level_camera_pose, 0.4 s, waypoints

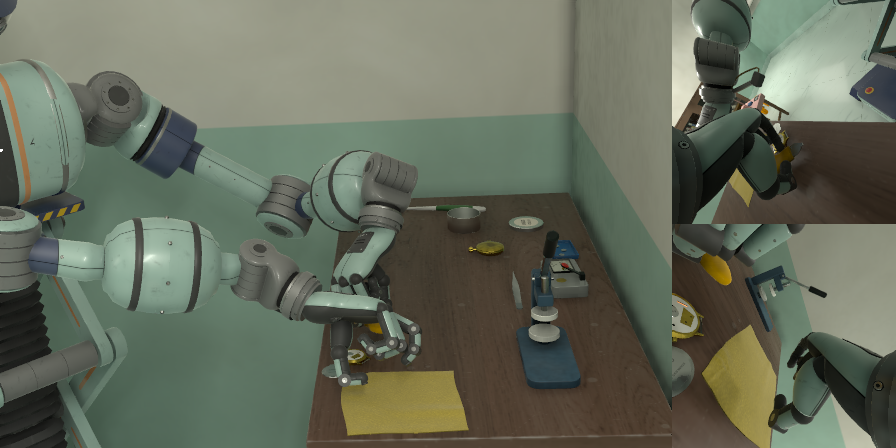R 27 636 1134, 34 75 -57, 94 -33 12, 29, tips 16 17 107, 16 78 108, 6 43 74, -10 40 66. L 10 653 1319, 21 96 -20, 70 0 71, 9, tips 18 -30 107, 18 -62 108, 7 -45 63, -10 -42 56. Camera 680, -2 35 94, 100 6 0
R507659534534575443594467512029t500500500i500500500m500500500r500500500 L502663580521596480570500571009t500500500i500500500m500500500r500500500

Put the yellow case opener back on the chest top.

L508662587529595491532499595000t500492496i502511495r500501500
